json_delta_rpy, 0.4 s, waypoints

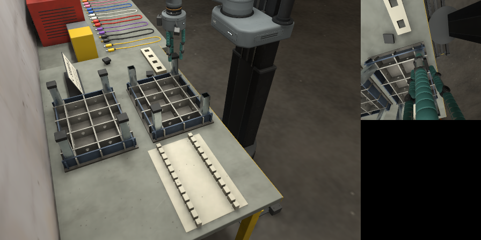R 377 2 149, 1 0 -100, -90 -45 -1, 46. Base. Camera 808 994 783, -30 -65 -70, -91 42 0

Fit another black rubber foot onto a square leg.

{"arm": {"position": {"x": -0.6, "y": -0.9, "z": 0.1}, "rotation": {"roll": -0.1, "pitch": 0.0, "yaw": 0.7}, "grip": 0.45}, "base": {"forward": 0.0, "left": 0.7, "turn_left": 0.0}}
